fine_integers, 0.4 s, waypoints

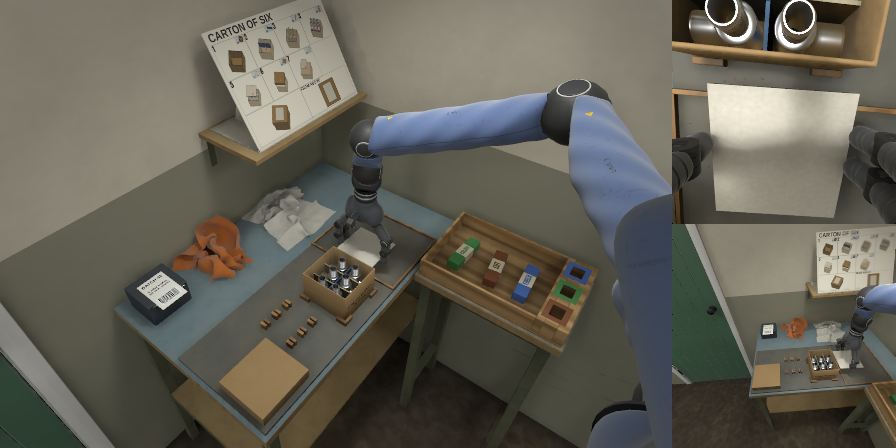R 843 -424 79, 1 0 -100, 96 29 1, 117, tips 0 -74 177, 15 66 178, -15 65 178. Base. Camera 147 194 988, 60 -45 -67, -60 -80 0
84270,-42380,7941,18712,25194,78,11713,0,-7384,17690,1517,6619,17822,-1517,6538,17802,0,0,0

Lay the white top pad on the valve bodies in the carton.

82850,-39212,18809,13778,28471,127,10237,0,-6260,17818,1517,5623,17894,-1517,5672,17895,1,5,-1
